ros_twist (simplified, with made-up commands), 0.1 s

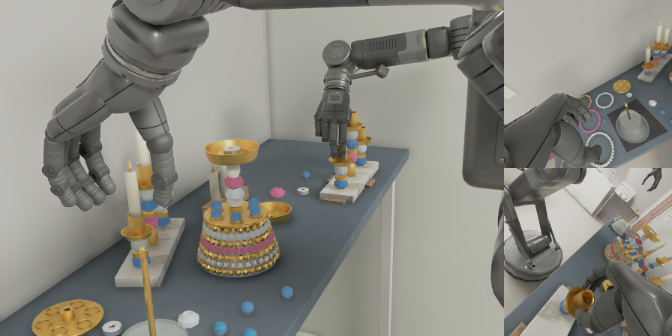R 381 -425 114, 0 1 -100, -15 99 1, 36, tips 15 21 124, 24 72 126, 6 73 126, -10 40 65, -21 39 59. L 327 433 337, 0 -20 -98, -100 0 0, 47, tips 15 -16 124, 21 -78 126, 4 -78 125, -12 -78 122, -27 -80 109. Base. Camera 13 841 518, 40 -86 -32, -91 -41 -5

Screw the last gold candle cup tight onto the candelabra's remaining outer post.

right_twist: {linear: {x: -0.003, y: -0.002, z: -0.003}, angular: {x: -0.04, y: 0.02, z: 1.96}}
right_gripper: {position: 0.036}
right_thumb: {thumb_x: 0.000, thumb_y: 0.000, thumb_z: 0.000}
right_index: {index_x: 0.000, index_y: 0.000, index_z: 0.000}
right_middle: {middle_x: 0.000, middle_y: 0.000, middle_z: 0.000}
right_ring: {ring_x: 0.000, ring_y: 0.000, ring_z: 0.000}
right_little: {little_x: 0.000, little_y: 0.000, little_z: 0.000}
left_twist: {linear: {x: 0.000, y: 0.000, z: 0.000}, angular: {x: 0.00, y: 0.00, z: 0.00}}
left_gripper: {position: 0.048}
left_thumb: {thumb_x: 0.000, thumb_y: 0.000, thumb_z: 0.000}
left_index: {index_x: 0.000, index_y: 0.000, index_z: 0.000}
left_middle: {middle_x: 0.000, middle_y: 0.000, middle_z: 0.000}
left_ring: {ring_x: 0.000, ring_y: 0.000, ring_z: 0.000}
left_little: {little_x: 0.000, little_y: 0.000, little_z: 0.000}
cmd_vel: {linear: {x: 0.000, y: 0.000}, angular: {z: 0.00}}
